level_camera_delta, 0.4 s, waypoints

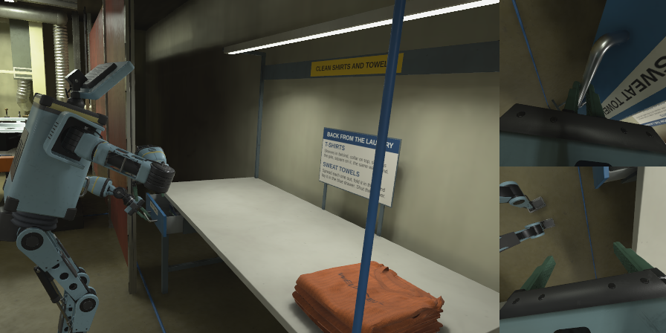R -442 480 1547, 8 100 5, 86 -10 50, 110. L -557 716 1897, 77 63 -9, 62 -71 33, 14. Base. Camera 1404, 1 20 98, 100 -6 0

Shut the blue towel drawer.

R500500500500500500500 L536500521502500501486 B500500500
